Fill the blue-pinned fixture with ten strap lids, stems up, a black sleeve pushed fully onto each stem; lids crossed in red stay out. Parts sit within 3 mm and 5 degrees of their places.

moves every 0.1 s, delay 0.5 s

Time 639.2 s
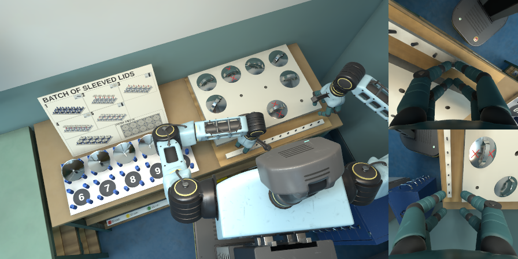C569 R622762374500600500465500594025t519479631i519521631m481520631r481479631e675717319 L554798347500600500437500423003t519509631i519490632m481492631r481507631e478746333

L499496499
L499491499
L499483499
L497476499
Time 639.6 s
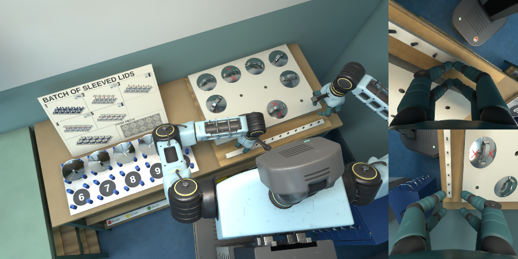C569 R622762374500600500465500594025t519479631i519521631m481520631r481479631e675717319 L554798347500600500437500423000t519507631i519491631m481495630r481505630e478746333

L483468501
L465465504
L443472507
L426483509
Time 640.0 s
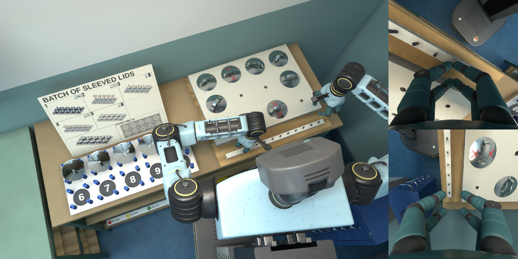C569 R622762374500600500465500594025t519479631i519521631m481520631r481479631e675717319 L554796347500600500437500423000t519507631i519491631m481495630r481505630e478745333

L416492511e431479466
L411497511e432476458
L410498509e436473451
L410499506
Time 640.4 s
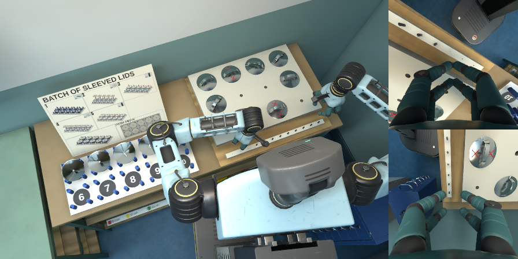C569 R622762374500600500465500594025t519479631i519521631m481520631r481479631e675717319 L545786349501600500437501423000t519507631i519491631m481495630r481505630e471741332

L409498503
L409498499
L410498495
L410498492
